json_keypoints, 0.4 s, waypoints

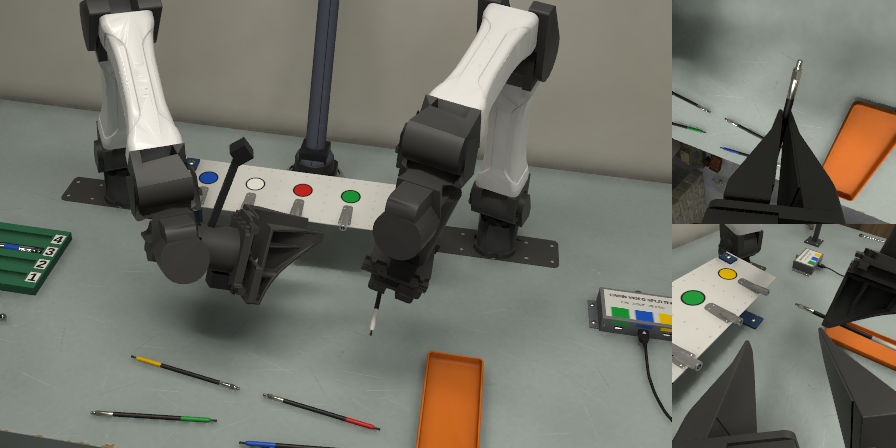R 296 42 964, -37 88 -31, 83 46 32, 60. L 323 148 921, -1 -28 -96, 1 96 -28, 5. Camera 1241 205 1685, -80 -11 -60, -16 99 4
{"right": {"points": [339.9, -63.1, 1002.1, 263.1, 23.7, 951.3, 329.0, 60.5, 977.2]}, "left": {"points": [323.9, 182.0, 1036.0, 322.8, 159.8, 917.4, 322.6, 135.9, 924.5]}}

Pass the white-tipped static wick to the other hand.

{"right": {"points": [339.9, -63.5, 999.3, 261.8, 23.5, 951.0, 328.6, 60.1, 974.9]}, "left": {"points": [316.2, 182.5, 1036.1, 314.9, 159.6, 917.9, 314.9, 140.0, 923.4]}}
